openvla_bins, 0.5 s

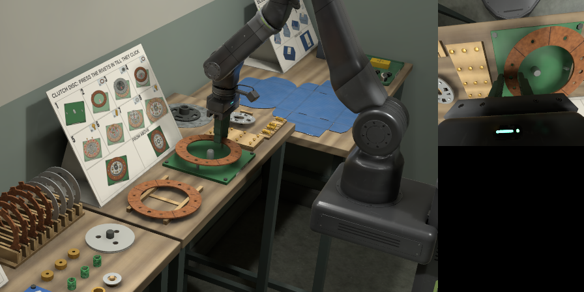R 5 -28 2022, -7 89 45, -43 37 -82, 31. Base. Camera 939, 7 -89 -45

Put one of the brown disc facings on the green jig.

132 130 137 128 128 128 0 128 128 128
